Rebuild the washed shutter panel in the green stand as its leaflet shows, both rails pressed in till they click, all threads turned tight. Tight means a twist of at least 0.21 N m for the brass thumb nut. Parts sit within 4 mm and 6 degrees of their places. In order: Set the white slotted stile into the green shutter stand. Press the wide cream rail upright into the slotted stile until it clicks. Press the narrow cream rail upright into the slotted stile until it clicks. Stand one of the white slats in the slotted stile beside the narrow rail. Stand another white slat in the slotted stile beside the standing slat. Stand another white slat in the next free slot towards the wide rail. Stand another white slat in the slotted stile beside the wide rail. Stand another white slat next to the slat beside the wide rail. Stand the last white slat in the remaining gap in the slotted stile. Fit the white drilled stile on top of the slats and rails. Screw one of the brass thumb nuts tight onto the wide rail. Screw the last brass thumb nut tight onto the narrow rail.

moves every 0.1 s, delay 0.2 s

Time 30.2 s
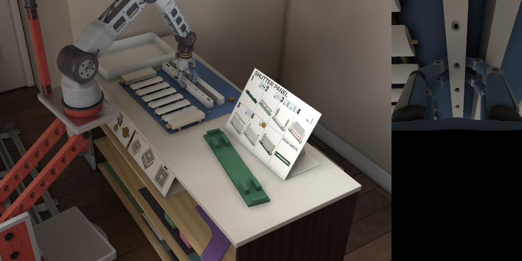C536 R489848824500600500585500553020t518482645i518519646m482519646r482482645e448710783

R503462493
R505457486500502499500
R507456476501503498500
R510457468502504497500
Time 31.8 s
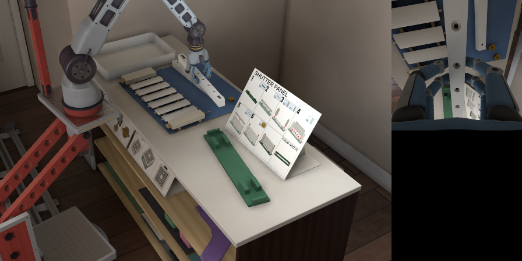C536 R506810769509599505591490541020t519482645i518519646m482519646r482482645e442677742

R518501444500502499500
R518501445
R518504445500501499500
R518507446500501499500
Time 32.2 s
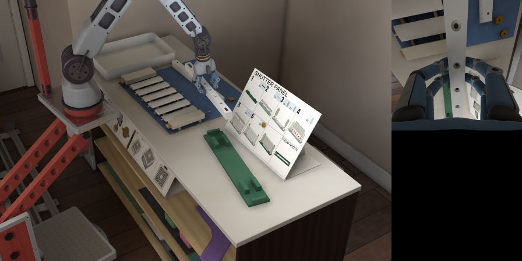C536 R514810747511599505592488538020t519482645i518519646m482519646r482482645e446677731

R518510446500501499500
R517513446500501499500
R517514446
R517514446500501499500
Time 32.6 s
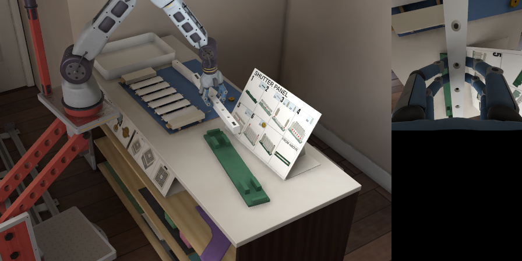C536 R521813725512599505592487537020t519482645i518519646m482519646r482482645e451680719

R518514446
R518514445500501499500
R518514446
R518514447500501499500
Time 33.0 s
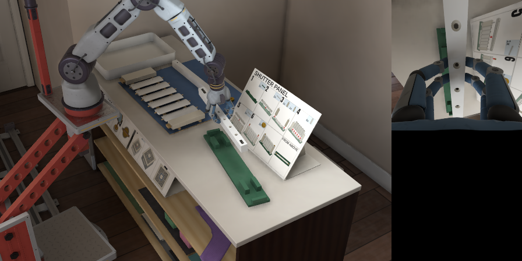C536 R528819703513599506592486536020t519482645i518519646m482519646r482482645e457686707

R517515449499501499500
R515516454499501499500
R512518463500501499500
R508518475
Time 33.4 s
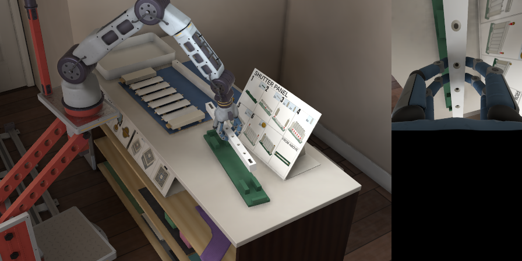C536 R535825681514599506592485535020t519482645i518519646m482519646r482482645e463695695

R504517487
R502512495
R501507499
R500503500
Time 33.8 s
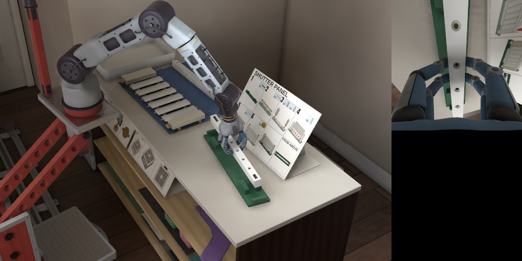C536 R538832670514599506593484534020t519482645i518519646m482519646r482482645e467703688

hold
hold
hold
hold
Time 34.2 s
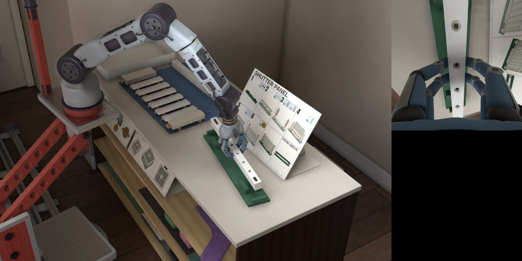C536 R539834670515599506593484534020t519482645i518519646m482519646r482482645e468704688

hold
R500506500
R501513500499500499500
R501516500
R500512500
R500508500
R499505500
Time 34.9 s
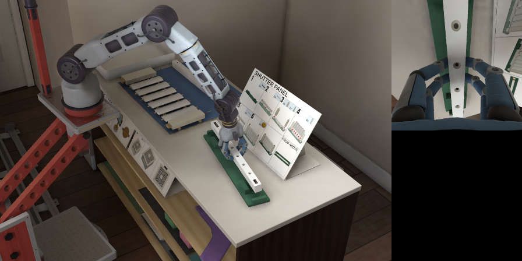C536 R539838670515599505592484534020t519482645i518519646m482519646r482482645e469707688

R498502500
R496501500
R497501500500500501500
R499502500500500503500
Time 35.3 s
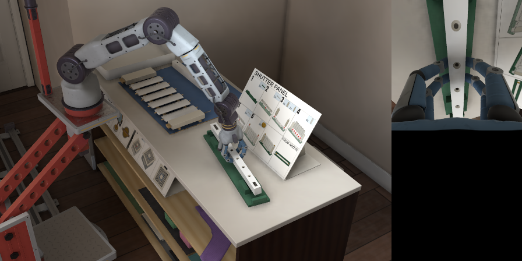C536 R539841670515599505592484534020t519482645i518519646m482519646r482482645e470708687

R502504500501499506500
R503505500500499509500
R504505497499500509500
R505503495499500507500
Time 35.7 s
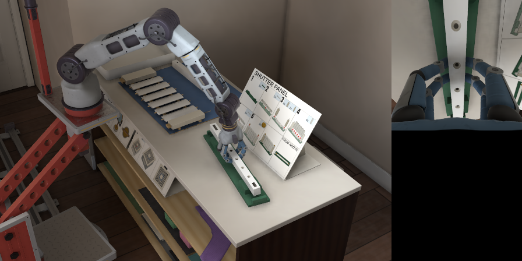C536 R538842670512599505593487535020t519482645i518519646m482519646r482482645e471710687

R504502495499500505500
R502502497498500504500
R501504499497500501500
R500506500497500500500m500453466r500545470
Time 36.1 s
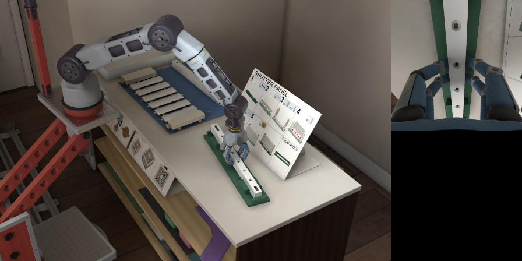C536 R539844669501600504594497535020t519482645i518519646m482519646r482482645e474715687

R500507500497500499500
R500507501
hold
R500502500
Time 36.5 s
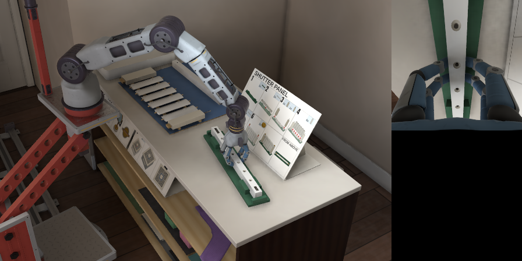C536 R539846669500600501594500535020t519482645i518519646m482519646r482482645e475717689

hold
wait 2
R500501500t500518493i500473488m500473488r500526489
Rt501500500i500499500m500499500r500501500
Rt500499500i500500501m500500501r500500501
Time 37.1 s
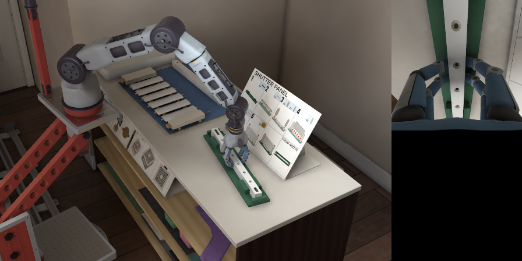C536 R539847669500600500594500535020t519482645i518519646m482519646r482482645e476717689

R500500500i500501500m500501500r500500499
Rt500500499r500501499
R500498500i500500499m500500499r500500499
R500492500t500496500i500504500m500504500r500496500
R500484501t500490501i500510500m500510500r500490501
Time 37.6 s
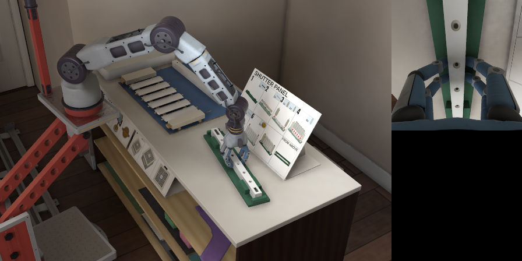C536 R539847669500600500594500535026t519479645i518522646m482521646r482479646e475717689

R498476503500501500500t499487501i500513500m500513500r500487501
R495471507500502500500t500487501i500512500m500513500r500487501
R489471517500504500500t500488500i500511500m500512500r500488500
R482476528500506500500t500490500i500510500m500510500r500490500
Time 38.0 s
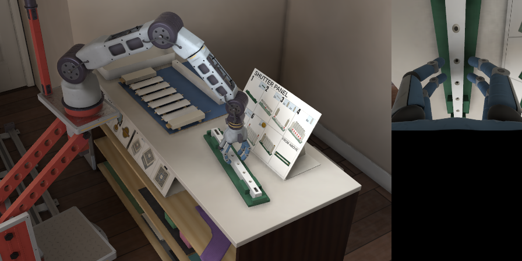C536 R539840669500600500594500534047t518468646i518532646m482532646r482469647e474713689

R474484541500509500500t500494500
R468490550500511500500
R465494556500512501500
R464495557500513501500
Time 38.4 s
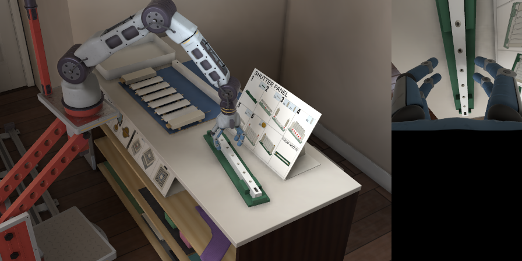C536 R531831682501600500597499525069t519457646i518542646m482542646r482458647e468701696

R463495557500513501500
R463495557500513500500
R463496557500513500500
R464496558501513500500
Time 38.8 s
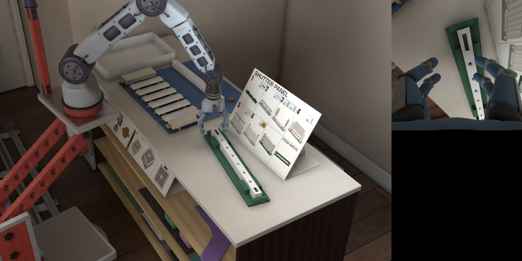C536 R516829705500600499600500507070t519457647i518543646m482543646r482457647e462691709

R464496558501513501500
R464495557501513501500
R463495557500513500500
R463496557500513500500
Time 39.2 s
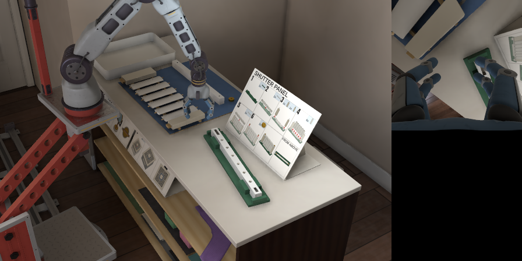C536 R502828728500600499599500489070t519457647i518543646m482543646r482457647e455684722

R464497557500513500500
R464497557501513500500
R464498557501513500500
R464500557501513501500
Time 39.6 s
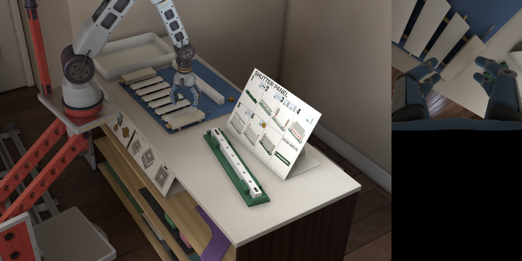C536 R487826751501600499596499472070t519457647i518543646m482543646r482457647e447679737

R464501558501513501500
R463501558500513500500
R464501557500513500500
R464501557501513500500
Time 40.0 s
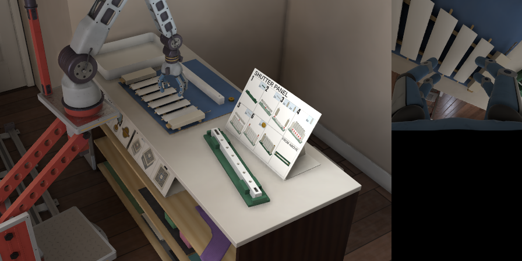C536 R472826775500600500589500455070t519457647i518543646m482543646r482457647e439678751

R464501557501514500500
R464502558501513500500
R464502557500513501500
R464502557501513501500
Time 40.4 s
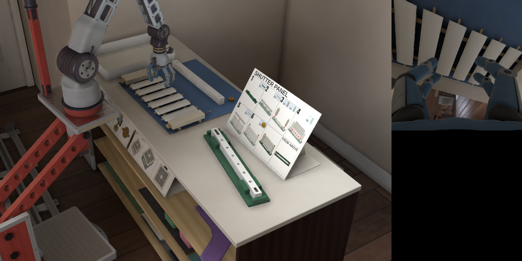C536 R458826798501600499579499439070t519457647i518543646m482543646r482457647e429679765

R464501558501513500500
R464502557501513500500
R466503555500513500500
R469506550500512500500
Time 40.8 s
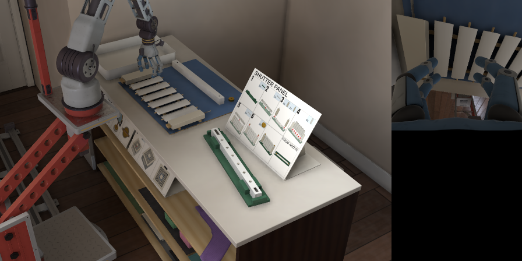C536 R443827821501600500567499426070t519457647i518543646m482543646r482457647e420683778

R475510540501509500500
R482515528501506500500
R491518515
R496517507
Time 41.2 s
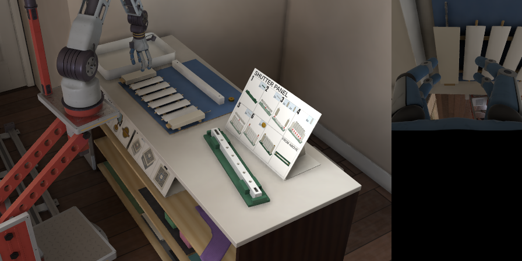C536 R431830840501600500556499417070t519457647i518543646m482543646r482457647e412689789

R499512502
R500507500
hold
R500500500500501500500
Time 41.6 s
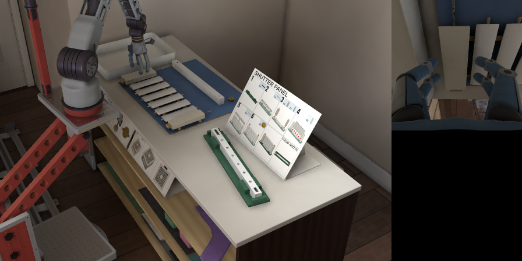C536 R429836843500600500554499416070t519457647i518543646m482543646r482457647e411694794

R500500500
hold
hold
hold
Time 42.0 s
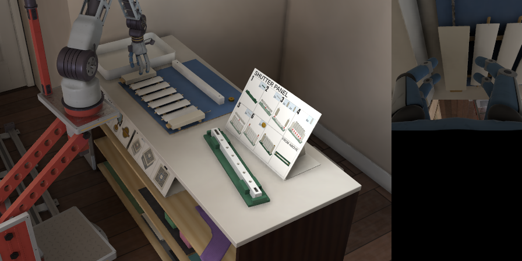C536 R430836843500600500554500416070t519457647i518543646m482543646r482457647e411694794

R500505501
R499510502
R499519503500501500500
R499523502
R500521502
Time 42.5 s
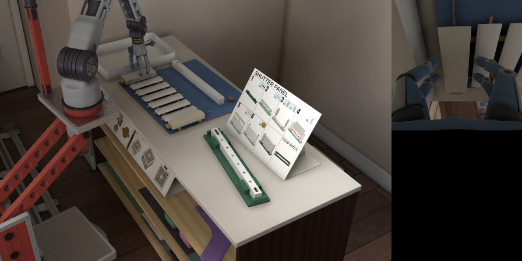C536 R429839843500600500554500416070t519457647i518543646m482543646r482457647e412696795

R500513500
R500506500
hold
hold
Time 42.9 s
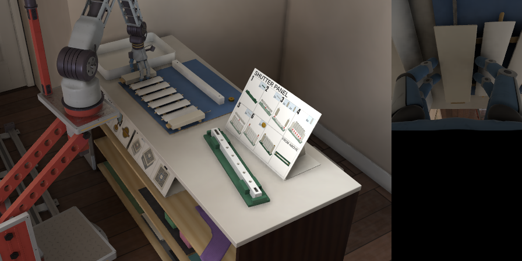C536 R429846844500600500553500415070t519457647i518543646m482543646r482457647e413701799

hold
Rt500504500i500496500m500496500r500503500
Rt500505500i500495500m500495500r500505500
Rt500505500i500495500m500495500
Rt500505500i500495500m500495500r500505500
Rt500505500i500495500m500495500r500505500
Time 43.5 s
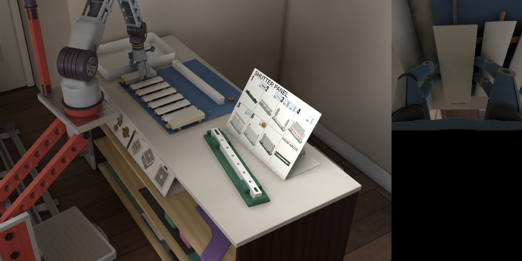C536 R429846844500600500553500415063t519460647i518540646m482540646r482460647e413702799

Rt500501500i500498500m500498500r500502500
Rt500515497i500478496m500478496r500522495
Rt500530491i500458485m500458485r500542485
Rt500540484i500446474m500446474r500554474
Rt500538486i500449476m500448476r500551476
Rt500535487i500451478m500451478r500548478
R500498500t500532489i500454481m500454481r500545481
R501494500t500530490i500456483m500456483r500543483
R501488499t500529491i500457484m500457484r500542484
